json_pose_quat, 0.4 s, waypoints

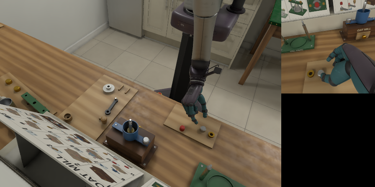R 469 225 71, 26 62 -74, 93 -38 0, 23, tips 15 20 124, 15 73 126, 6 44 74, -10 40 66, -21 39 60. Base. Camera 1005 242 730, -58 -33 -74, -52 85 3
{"arm": {"position": [0.469, 0.225, 0.071], "rotation": [0.200, -0.775, -0.520, -0.300], "gripper": 0.023, "thumb": [0.015, 0.020, 0.124], "index": [0.015, 0.073, 0.126], "middle": [0.006, 0.044, 0.074], "ring": [-0.010, 0.040, 0.066], "little": [-0.021, 0.039, 0.060]}, "base": [0.000, 0.000, 0.000]}

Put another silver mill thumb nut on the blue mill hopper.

{"arm": {"position": [0.468, 0.238, 0.048], "rotation": [0.207, -0.765, -0.537, -0.291], "index": [0.015, 0.073, 0.125]}}
